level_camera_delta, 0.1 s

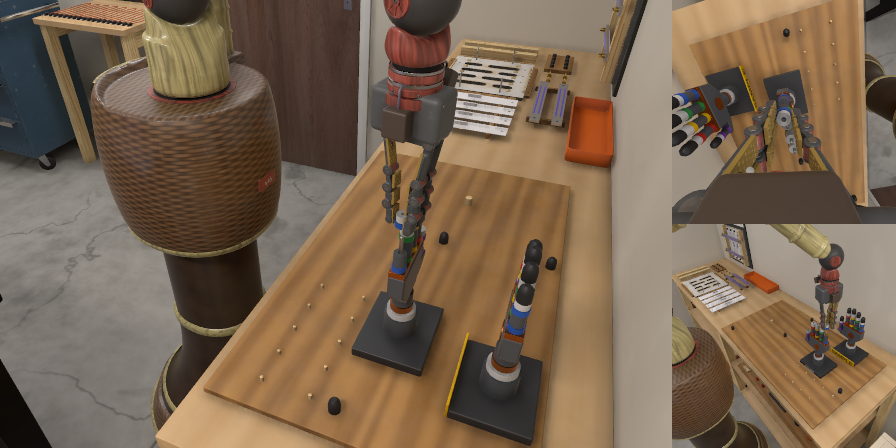R 90 398 580, 0 100 0, -82 0 57, 20. Base. Camera 693, 0 58 81, 100 0 0

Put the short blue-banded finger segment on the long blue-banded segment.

R500503500500500500497 B500500500
